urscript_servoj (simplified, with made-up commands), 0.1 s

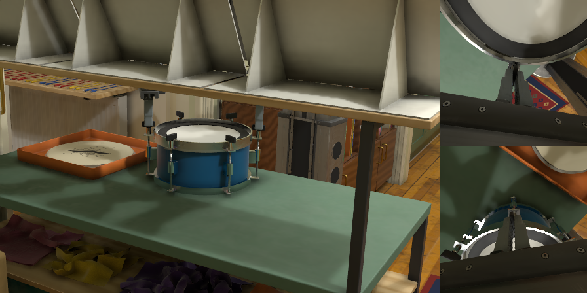R joints 99 10 -113 84 -70 11 25, 563 -104 979, 0 0 -100, -65 -76 0, 6. L joints 104 16 -115 131 -65 -3 -33, 378 131 978, 0 0 -100, -82 -58 0, 6. Torso joints 799. Base. Camera 1732 1101 1386, -75 -61 -27, -64 77 3
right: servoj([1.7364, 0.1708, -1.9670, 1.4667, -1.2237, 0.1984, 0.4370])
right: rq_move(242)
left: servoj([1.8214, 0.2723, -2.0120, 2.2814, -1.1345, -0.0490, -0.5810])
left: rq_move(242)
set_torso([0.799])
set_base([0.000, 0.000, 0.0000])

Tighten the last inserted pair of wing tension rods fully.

right: servoj([1.7351, 0.1668, -1.9672, 1.4619, -1.2241, 0.2004, 0.8610])
right: rq_move(255)
left: servoj([1.8217, 0.2737, -2.0102, 2.2842, -1.1359, -0.0494, -1.0038])
left: rq_move(254)
set_base([0.000, 0.000, 0.0001])
